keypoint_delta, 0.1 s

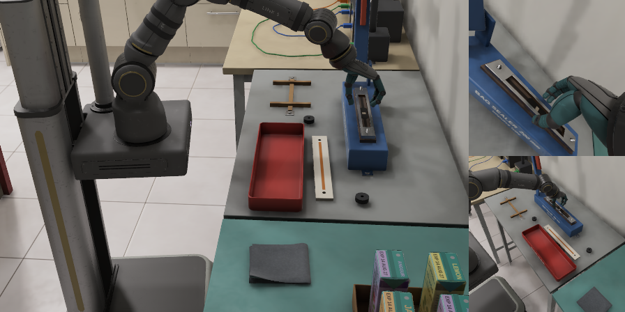R 280 634 1263, -1 100 0, 100 1 -8, 38, tips 12 14 104, 17 65 105, 3 64 105. Base. Camera 729, -2 52 85, 100 4 0

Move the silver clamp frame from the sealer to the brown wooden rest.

R506518498506500501497499499t500501500i500500500m500499500 B500500500
